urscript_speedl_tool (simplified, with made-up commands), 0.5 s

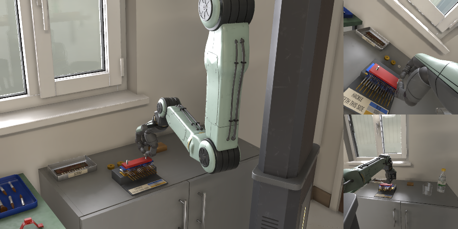R -84 758 1504, 1 100 0, -57 0 82, 2, tips 22 41 129, 24 72 131, 8 53 77, -13 52 68. Base. Camera 1653, 1 36 93, 100 -2 0

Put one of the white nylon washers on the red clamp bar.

speedl(in_tool([0.001, 0.000, 0.011, 0.00, 0.00, 0.00]), a=5)
rq_move(255)
set_thumb([0.000, 0.000, 0.000])
set_index([0.000, 0.000, 0.000])
set_middle([0.000, 0.000, 0.000])
set_ring([0.000, 0.000, 0.000])
set_base([0.000, 0.000, 0.000])
